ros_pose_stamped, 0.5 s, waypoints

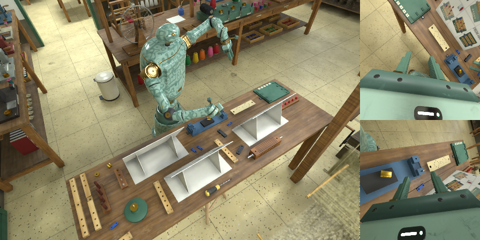R 546 -85 148, -1 74 -67, 52 58 63, 54. L 457 309 354, 45 4 -89, 18 -98 5, 46. Base. Camera 918 -1139 1279, -38 55 -74, 85 52 -6
right_pose: {position: {x: 0.5457, y: -0.0854, z: 0.1478}, orientation: {x: -0.242, y: -0.882, z: -0.388, w: 0.113}}
right_gripper: {position: 0.0539}
left_pose: {position: {x: 0.4566, y: 0.3090, z: 0.3536}, orientation: {x: 0.969, y: 0.094, z: 0.230, w: 0.002}}
left_gripper: {position: 0.0457}
base: {forward: 0.0000, left: 0.0000, turn_left: 0.000}

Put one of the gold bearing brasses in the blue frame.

right_pose: {position: {x: 0.5361, y: -0.1573, z: 0.1103}, orientation: {x: -0.484, y: -0.753, z: -0.257, w: 0.364}}
left_pose: {position: {x: 0.4575, y: 0.3160, z: 0.3578}, orientation: {x: 0.967, y: 0.079, z: 0.240, w: -0.010}}
base: {forward: 0.0000, left: 0.0002, turn_left: 0.000}
